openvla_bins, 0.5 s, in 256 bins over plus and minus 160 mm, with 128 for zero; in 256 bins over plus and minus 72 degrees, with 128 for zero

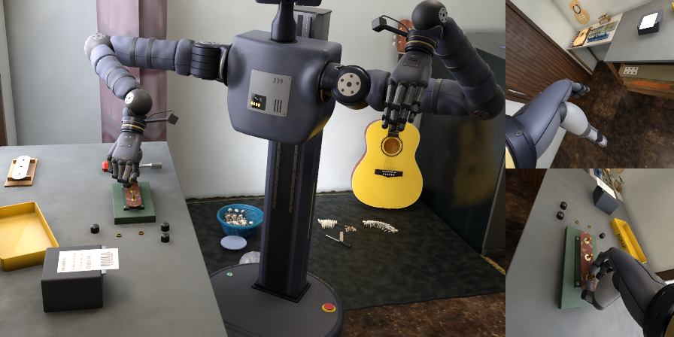R -323 44 1611, -6 91 41, -21 39 -90, 6, tips 18 32 107, 18 62 108, 7 44 74, -10 40 66, -21 39 60. L 301 -110 1280, -6 91 40, 45 -33 83, 96, tips 15 12 123, 21 -106 124, 4 -106 125, -13 -107 122, -28 -104 102. Camera 740, 6 -91 -40

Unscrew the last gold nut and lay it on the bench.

128 127 129 121 220 168 15 128 128 128 128 128 128 128 128 128 128 128 128 128 128 128 128 128 128 128 128 128 255 128 128 128 128 128 128 128 128 128 128 128 128 128 128 128
